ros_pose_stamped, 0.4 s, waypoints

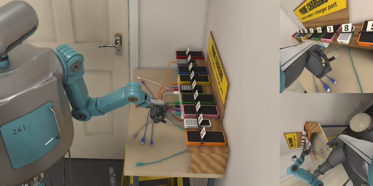R 432 125 201, -59 78 21, 35 48 -80, 96, tips 15 -12 123, 21 106 124, 4 106 125. L 289 515 137, 30 2 -95, 7 -100 0, 0, tips 18 -37 106, 19 -52 108, 7 -43 70. Base. Camera 986 -414 1072, -55 62 -56, 75 67 0
right_pose: {position: {x: 0.4322, y: 0.1249, z: 0.2010}, orientation: {x: -0.509, y: -0.372, z: 0.016, w: 0.776}}
right_gripper: {position: 0.0960}
right_thumb: {thumb_x: 0.0151, thumb_y: -0.0120, thumb_z: 0.1231}
right_index: {index_x: 0.0212, index_y: 0.1056, index_z: 0.1242}
right_middle: {middle_x: 0.0041, middle_y: 0.1063, middle_z: 0.1253}
left_pose: {position: {x: 0.2890, y: 0.5155, z: 0.1368}, orientation: {x: -0.988, y: -0.036, z: -0.152, w: 0.006}}
left_gripper: {position: 0.0000}
left_thumb: {thumb_x: 0.0175, thumb_y: -0.0370, thumb_z: 0.1063}
left_index: {index_x: 0.0191, index_y: -0.0516, index_z: 0.1076}
left_middle: {middle_x: 0.0067, middle_y: -0.0431, middle_z: 0.0700}
base: {forward: 0.0000, left: 0.0000, turn_left: 0.000}

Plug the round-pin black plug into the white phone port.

right_pose: {position: {x: 0.4325, y: 0.1248, z: 0.2008}, orientation: {x: -0.509, y: -0.372, z: 0.016, w: 0.776}}
right_thumb: {thumb_x: 0.0150, thumb_y: -0.0120, thumb_z: 0.1231}
left_pose: {position: {x: 0.3155, y: 0.5245, z: 0.1418}, orientation: {x: -0.946, y: -0.283, z: -0.151, w: 0.045}}
left_gripper: {position: 0.0005}
left_thumb: {thumb_x: 0.0185, thumb_y: -0.0410, thumb_z: 0.1043}
left_index: {index_x: 0.0199, index_y: -0.0490, index_z: 0.1059}
left_middle: {middle_x: 0.0067, middle_y: -0.0432, middle_z: 0.0703}
